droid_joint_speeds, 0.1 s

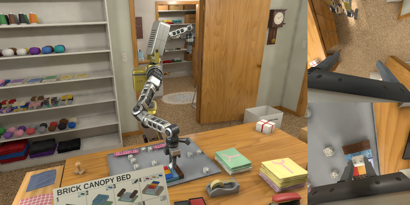R joints -36 47 56 74 -125 90 -65, 126 -678 81, 0 0 -100, 30 -96 0, 31. L joints -14 138 35 80 136 -106 19, 385 337 567, 0 0 -100, 0 100 0, 110. Torso joints 469. Base. Camera 48 -1600 795, -1 94 -35, 100 -1 -4

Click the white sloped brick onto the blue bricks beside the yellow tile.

[0.09, -0.01, -0.16, -0.15, -0.03, -0.16, -0.05, 0.80, 0.00, 0.01, 0.00, 0.00, 0.00, 0.00, 0.00, 0.00, 0.000, 0.000, 0.000, 0.00]
